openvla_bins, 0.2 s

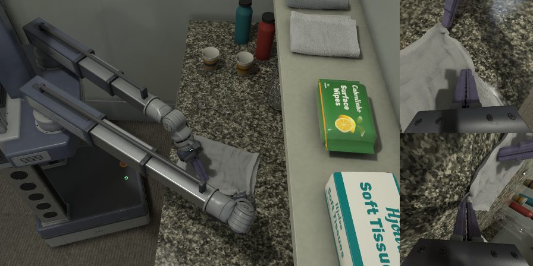R 144 214 1263, 12 -9 99, -21 -98 -6, 2. L 16 159 1323, 42 83 36, -74 55 -40, 1. Camera 1174, -1 -60 -80

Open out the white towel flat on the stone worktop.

133 128 127 132 128 147 0 128 128 128 128 128 128 19
